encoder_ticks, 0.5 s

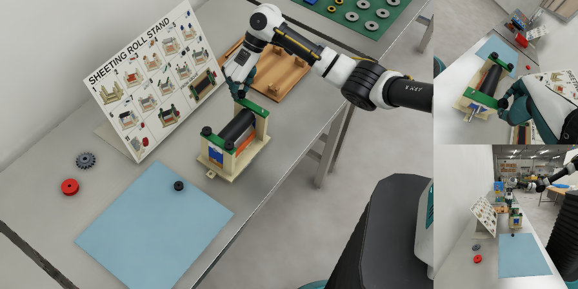R joints 37 33 65 63 -95 -71, 521 -402 161, 0 0 -100, 45 89 0, 12, tips 15 28 124, 15 66 125, 6 45 62, -10 43 56, -22 42 51. Torso joints 451. Base. Camera 299 501 1233, 18 -54 -82, -95 -31 0
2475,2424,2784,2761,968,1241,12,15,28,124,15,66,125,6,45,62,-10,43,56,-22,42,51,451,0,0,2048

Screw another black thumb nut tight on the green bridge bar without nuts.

2475,2425,2779,2761,970,1236,0,16,38,121,16,56,123,6,45,63,-10,42,56,-21,42,51,451,0,0,2048
